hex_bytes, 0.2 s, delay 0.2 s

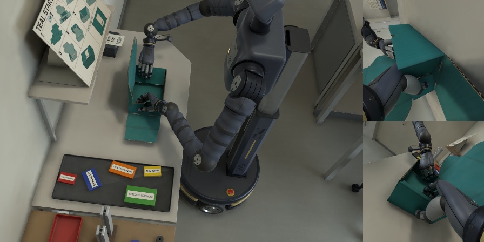R -18 1482 1245, -2 95 -32, -7 -32 -95, 47, tips 15 17 124, 21 77 125, 4 81 125, -13 78 122, -28 78 109. L -52 1496 1042, -82 58 0, -11 -14 -98, 0, tips 16 -39 124, 21 -52 126, 5 -49 124, -12 -44 120, -27 -47 109. Base. Camera 1531, 8 83 55, 99 -10 0

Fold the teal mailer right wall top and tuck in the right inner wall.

7F97DB8359457F17FBA0E80D8257F38007EF8008017DF8018008008008007F2800800800800800800800FF4800800800800800800800800800800800800800800800800800800
